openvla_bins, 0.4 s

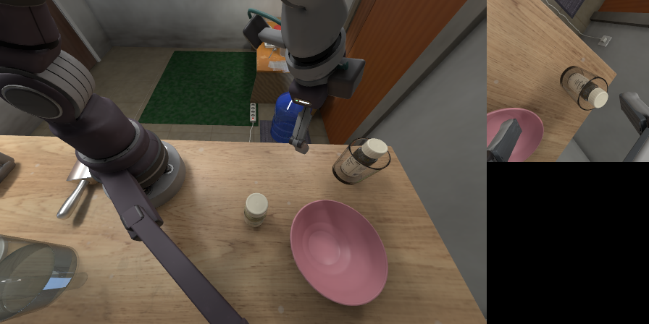R 115 -64 242, 46 25 85, 51 -86 -2, 92. Camera 1171, 0 -52 -85

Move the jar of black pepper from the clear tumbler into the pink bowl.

182 132 141 55 128 57 255
